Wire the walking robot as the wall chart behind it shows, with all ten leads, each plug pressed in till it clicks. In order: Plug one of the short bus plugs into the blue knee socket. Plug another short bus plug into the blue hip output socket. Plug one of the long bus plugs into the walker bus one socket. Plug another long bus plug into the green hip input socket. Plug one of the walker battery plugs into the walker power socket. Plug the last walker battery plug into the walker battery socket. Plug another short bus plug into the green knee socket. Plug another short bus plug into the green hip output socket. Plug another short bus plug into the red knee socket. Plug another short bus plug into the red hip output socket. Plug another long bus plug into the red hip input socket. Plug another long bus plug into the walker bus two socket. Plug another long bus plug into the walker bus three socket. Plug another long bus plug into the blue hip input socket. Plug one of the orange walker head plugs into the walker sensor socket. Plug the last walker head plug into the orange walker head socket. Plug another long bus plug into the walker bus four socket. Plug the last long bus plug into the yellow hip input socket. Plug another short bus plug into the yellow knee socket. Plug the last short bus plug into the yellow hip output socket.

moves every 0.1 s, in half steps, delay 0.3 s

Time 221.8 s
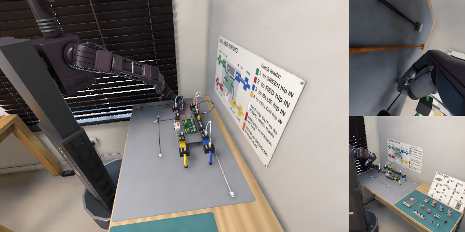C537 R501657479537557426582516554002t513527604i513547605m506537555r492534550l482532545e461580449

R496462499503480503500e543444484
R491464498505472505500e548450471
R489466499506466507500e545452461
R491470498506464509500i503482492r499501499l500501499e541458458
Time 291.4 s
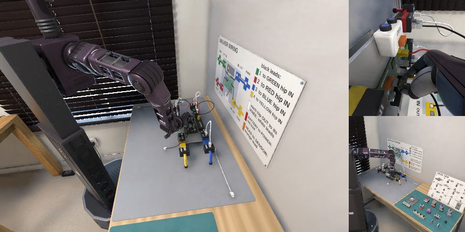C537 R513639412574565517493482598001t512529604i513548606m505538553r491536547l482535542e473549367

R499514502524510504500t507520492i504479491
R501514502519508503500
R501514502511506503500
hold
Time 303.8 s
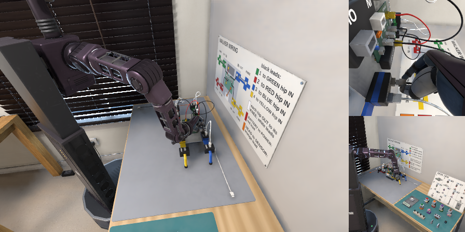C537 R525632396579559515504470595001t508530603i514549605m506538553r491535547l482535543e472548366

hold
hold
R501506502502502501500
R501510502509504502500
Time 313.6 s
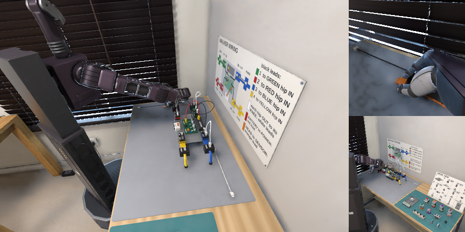C537 R470658492438576481470500595005t513527605i513553606m506536562r491534555l482532550e473598430

Ri504478491m500500497r500500498l500500498
Rr500500498l501500498
R495504497m500500497r500500498
Rr500500498l500500498
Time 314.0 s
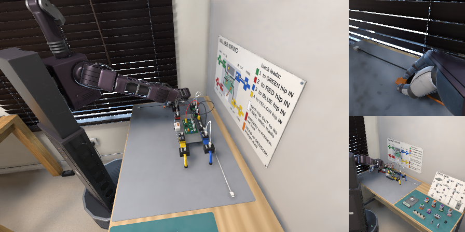C537 R470658492438576481470500595003t514528604i513552606m506537559r492534553l482533548e473598430

hold
R493494498499498498500t501520492m500500498r500500498l500500498
R490476494501496496500
R484458488502492491500t502517494i502480492m500500498r500501498l500501498
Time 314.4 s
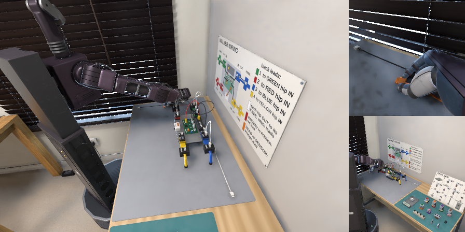C537 R470658491438576481470500595003t514529604i515552606m506537556r492534551l482533546e473598430

R476446480503486487500t503510497i500486495m500500498r500501498
R469440475504482484500t504513496i499483494m500501498
R463436471506478482500t505515495i499481493r500501499l500501499e528452449
R460436465507476480500t504518493i503481492
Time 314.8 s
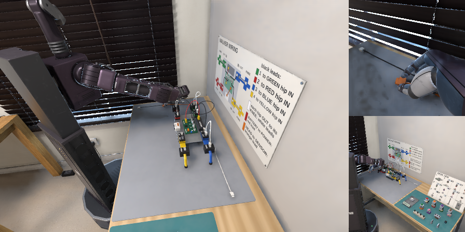C537 R468653490442579479466501594002t512529604i518552606m506537554r492534549l482533544e475595425

R457436464508474477500t503521492i504479491
R455438462510472477500r500501499
R457440462511472478500t502522491i503479491
R458442458511474478500
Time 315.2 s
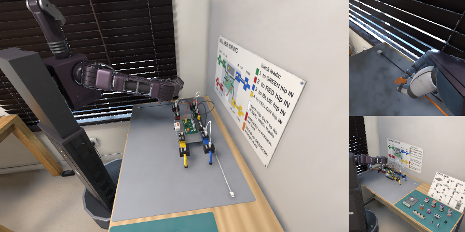C537 R462641483457587474453503588004t515528605i514551606m506538553r492535547l482535543e481586414

R457442449513474480500
R459444439514478482500
R463448425513482486500
R472454412512490491500t504521492i501478490
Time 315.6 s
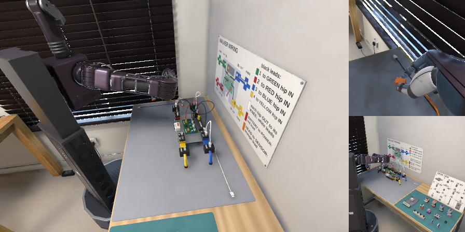C537 R453628473479595476436505577003t514528604i516551606m506538553r492536547l482535542e483576402

R484466401508496498500
R495480396505506505500
R506492397501514510500i504479491
R512500397499518513500
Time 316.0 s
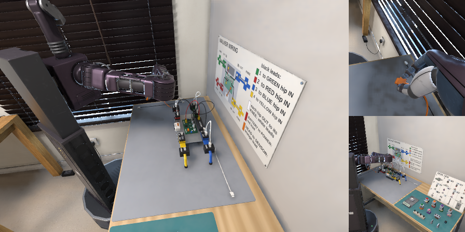C537 R448619456488598484430504572004t515528605i513551606m506538553r492536547l482535542e481569384

R517508400500520516500
R517510400504520515500t501519493i503482493e429450411
R512510399510518514500t501517494i503484494e422456419
R501508404519512509500t500515495i502486495e419466429
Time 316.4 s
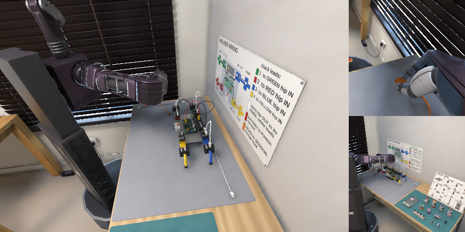C537 R449618438481597486437498578004t516528605i513551606m506538553r492536547l482535542e473561367

R493506413526502505500t500512496i502488496e422476440
R485500427531494500500t500510497i501489497e423490446
R479496446532486496500t500511496i502488496
R475496461533480493500t500510497i502489496
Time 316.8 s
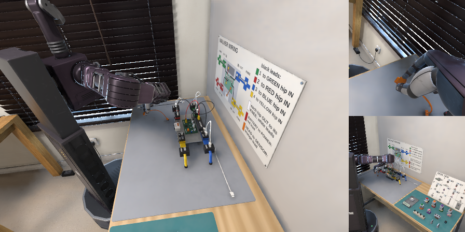C537 R450620416471596501447482583004t515528605i513552606m506538553r492536547l482535542e453550347

R474496472531478492500t500511497i502487496
R474494480530476490500t500511497i501489497
R473492484528476488500
R475492490528474488500
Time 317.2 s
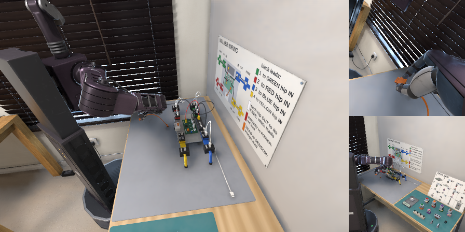C537 R446619408473594519438468572004t515527605i513552606m506538553r492536547l482535542e444550341

R475494492528474488500t500510497
R483494498525478487500
R494492508525484485500
R510494520515500488500
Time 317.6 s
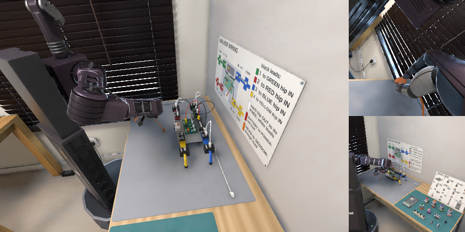C537 R441618405476590535423460550004t515527605i513552606m506538553r492536547l482535542e436554336

R527498532502518493500
R539500537490530501500
R543502536485536504500
R542502534483536505500t499512496i502486495
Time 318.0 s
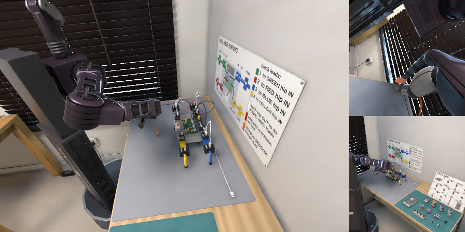C537 R442617408483588545419462545004t515527605i513552606m506538553r492536547l482535542e434556336

R540502533483536505500t500514495i503484494
R541504530483536505500t500516494i503482493
R543504528483534505500t501519493i503481492
R547504527482534503500t502521492i504479491
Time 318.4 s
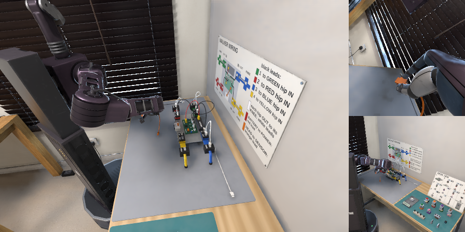C537 R450617414489592539432465564004t514527605i513552606m506538553r492536547l482535542e437555337

R550506526481534499500t501519493i503481492
R555510520482534494500t502521492i504480491
R558510516483534490500t502522492i504479491
R560512509483530484500
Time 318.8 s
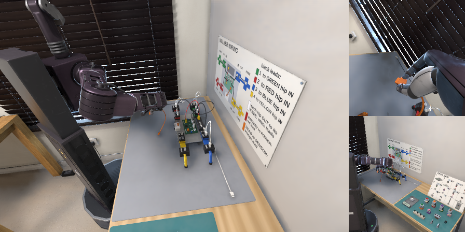C537 R460618419495596529451473583004t514527605i513551606m506538553r492536547l482535542e443553340

R561512502484526479500
R562514494486522473500
R559516488489518468500
R555516481493514465500
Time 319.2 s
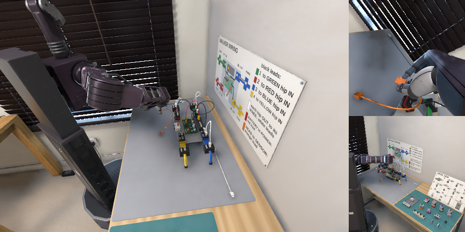C537 R472621421507598516469487594004t514528605i514551606m506538553r492536547l482535542e448548343

R550516476496510462500
R546516471498506461500
R542518470498504461500
R540518473498504463500t503518493i502482493
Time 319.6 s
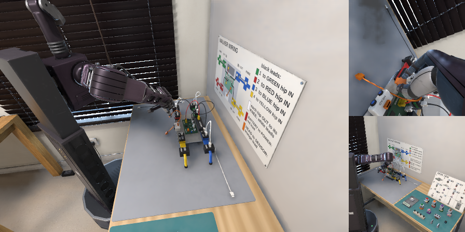C537 R485624418530595508479498598004t513528605i514551606m506538553r492536547l482535542e451543347

R539520475499504465500t502516494i501484494e516492514
R537520478502504468500t502511497i500490497e515506508
R534520479502504470500e514516505
R528520480503504474500
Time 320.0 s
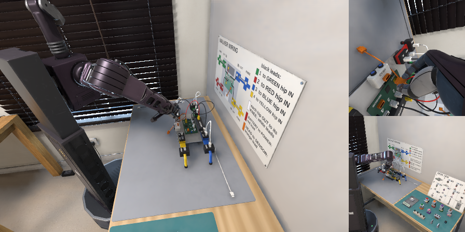C537 R496628411556583506483504598004t514527605i514551606m506538553r492536547l482535542e453540349

R524520483502504477500t501511497
R520522489502502483500
R514524492501502487500
R507520496500502492500
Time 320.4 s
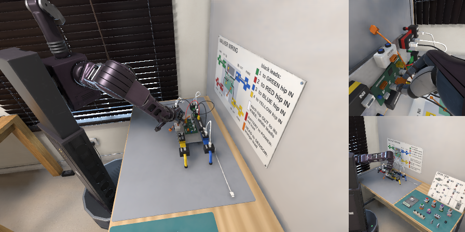C537 R502631407569572506486504599004t514527605i513552606m506538553r492536547l482535542e455542350

hold
hold
R499498502500500500500
hold
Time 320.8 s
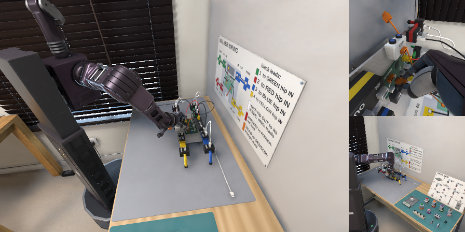C537 R505635405575566506488505599005t514527605i513552606m506538553r492536547l482535542e458546351

hold
hold
hold
R499500504
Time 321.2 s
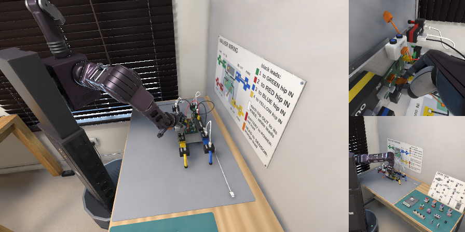C537 R505635405575566506487505599005t514527605i513552606m506538553r492536547l482535542e458546351

R501500504
hold
hold
R499500502
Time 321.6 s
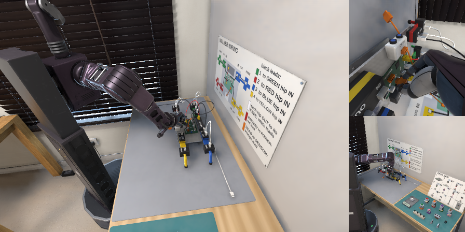C537 R505635405575566506488505599005t514527605i513552606m506538553r492536547l482535542e458546351

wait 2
R497506505495500495500
R498510507492498492500
R497508505492498494500
hold
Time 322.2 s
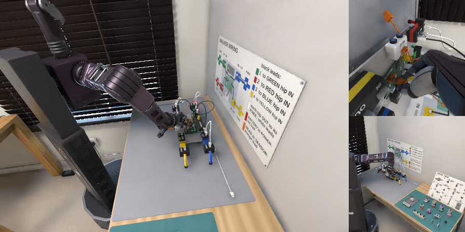C537 R505635405575566506488505599005t514527605i513552606m506538553r492536547l482535542e459547352

R499500502
hold
R499500502
hold
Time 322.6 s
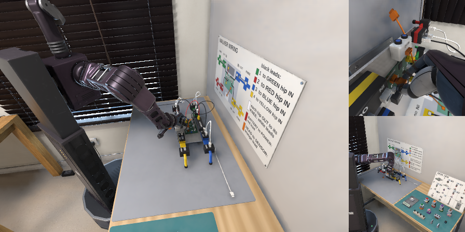C537 R505637406577563504487510599005t514527605i513552606m506538553r492536547l482535542e460547353

R499502502
R499504502502502501500
R499508502508504500500
R500508500515506500500
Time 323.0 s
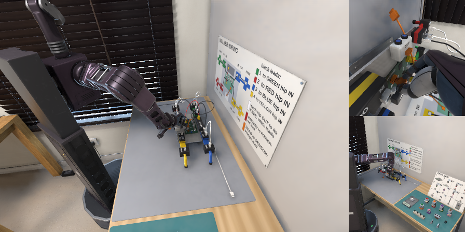C537 R505637406577563504487510599005t514527605i513552606m506538553r492536547l482535542e460547353

R500508500521508503500t501512496i502488496
R500508500519508503500t502514495i503486495
R499506502t503516495i503483494
Rt504518494i503482493
